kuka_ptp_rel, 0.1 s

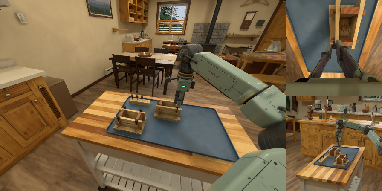R joints 59 110 -72 93 -69 106 -48, 712 -74 1038, 0 0 -100, 100 -4 0, 13. Torso joints 620. Base. Camera 243 18 1370, 82 17 -54, 20 -98 0

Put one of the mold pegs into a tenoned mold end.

PTP_REL {A1 0.14, A2 -0.44, A3 -0.33, A4 0.60, A5 -0.35, A6 -0.45, A7 0.20}
GRIP(7.9)
